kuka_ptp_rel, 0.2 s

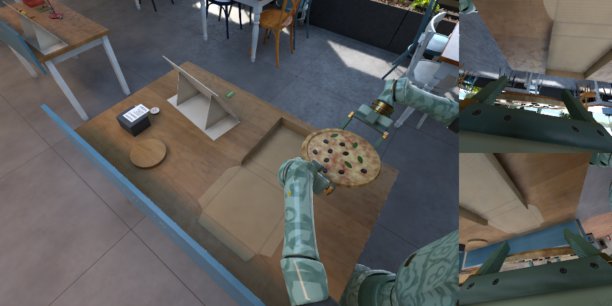R joints 85 42 -61 93 138 -92 -15, 523 -108 277, -2 70 -71, -100 -2 1, 110. L joints 111 46 -98 95 150 -69 -33, 522 109 281, 1 -70 -72, 100 0 1, 110. Torso joints 301. Base. Camera 400 573 924, 46 -38 -80, -64 -77 0

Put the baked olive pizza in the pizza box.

L: GRIP(109.8)
SET_base({forward 6.2, left -14.0, turn_left 1.16})
